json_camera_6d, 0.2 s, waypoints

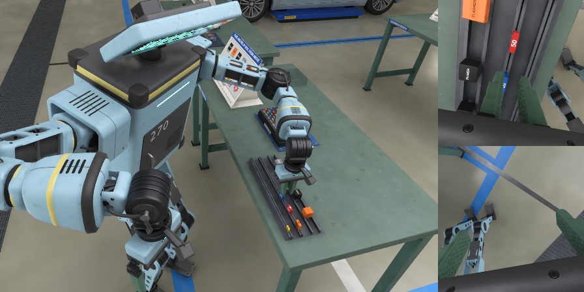R -126 245 670, -4 77 63, -47 55 -69, 110. L 249 164 1169, -4 77 64, -96 14 -23, 19. Base. Camera 952, 4 -77 -64
{"right": {"position": [-0.126, 0.245, 0.670], "rotation": [0.880, 0.326, -0.345, -0.473, 0.545, -0.692], "gripper": 0.110}, "left": {"position": [0.249, 0.164, 1.169], "rotation": [0.264, 0.627, -0.733, -0.964, 0.138, -0.229], "gripper": 0.019}, "base": [0.000, 0.000, 0.000]}

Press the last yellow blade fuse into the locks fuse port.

{"right": {"position": [-0.126, 0.245, 0.670], "rotation": [0.880, 0.326, -0.345, -0.473, 0.546, -0.691], "gripper": 0.110}, "left": {"position": [0.248, 0.200, 1.134], "rotation": [0.279, 0.622, -0.732, -0.959, 0.151, -0.238], "gripper": 0.019}, "base": [0.000, 0.000, 0.000]}
